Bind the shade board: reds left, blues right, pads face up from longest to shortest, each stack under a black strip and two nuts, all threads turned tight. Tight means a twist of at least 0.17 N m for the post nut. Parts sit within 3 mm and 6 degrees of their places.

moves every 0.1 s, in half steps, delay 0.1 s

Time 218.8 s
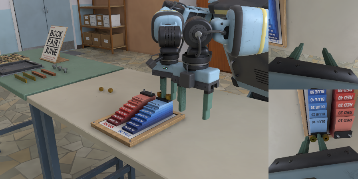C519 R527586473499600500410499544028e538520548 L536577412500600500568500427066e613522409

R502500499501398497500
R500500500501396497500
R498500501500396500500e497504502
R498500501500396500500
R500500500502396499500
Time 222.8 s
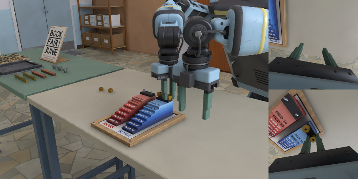C519 R527586472500600500589500545021e542513545 L536577412500600500568500427066e613523409

R500500500500398500500
R500500500502398499500
R500500500502398499500
R500500500500396500500
R500500500500396500500
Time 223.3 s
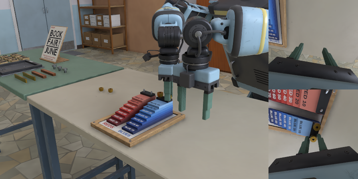C519 R527586472500600500504500600028e540517547 L536577412500600500568500427066e613523409

R498500501502398499500
R500500500502398499500
R500500500500396500500
R500500500500396500500
R500500500502396499500
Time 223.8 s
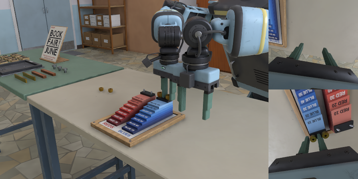C519 R526586472499600500425499566028e538520548 L536577412500600500568500427066e613523409

R500500500501396497500
R500500500501398497500e500502500
R500502500502398499500
R502500499500396500500
R500502500500396500500
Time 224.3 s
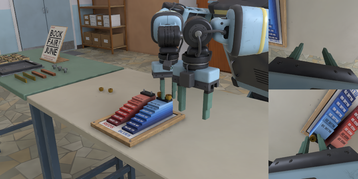C519 R527586472500600500406500465028e538522548 L537577412500600500568500427066e613522409

R498498501500398500500
R500500500502398499500
R502500499501396497500
R502500499502396499500
R500500500502398499500
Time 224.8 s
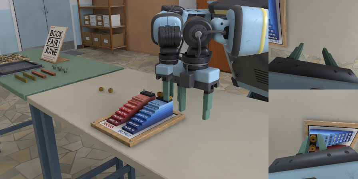C519 R527586472500600500467500405028e537524548 L536577412500600500568500427066e613522409

R500500500502396499500
R500500500500404500500
R500500500499440498500
R500500500500486500473
R500500500500544500500
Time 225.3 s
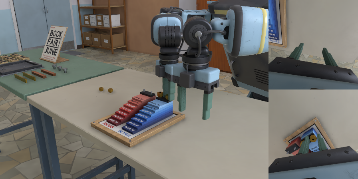C519 R527586472500600500540500409026e537526548 L536577412500600500568500427066e613522409

R500500500500588500500
R500500500500608500500e503488498
R500500500499610503500
R500500500499610503500
R500500500498608501500
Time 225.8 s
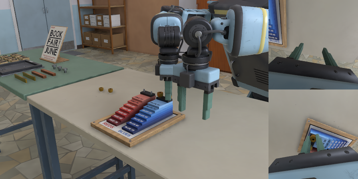C519 R527586472500600500448500415019e538523548 L536577412500600500568500427066e613522409

R500500500498608501500
R500500500498610501500
R500500500499610503500
R500500500499610503500
R500500500499610503500e505482497
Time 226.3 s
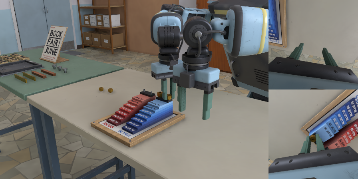C519 R527586472500600500400500491019e538522548 L536577412500600500568500427066e613522409

R500500500499610503500
R500500500499610503500
R500500500499610503500
R500500500499610503500
R500500500499612503500
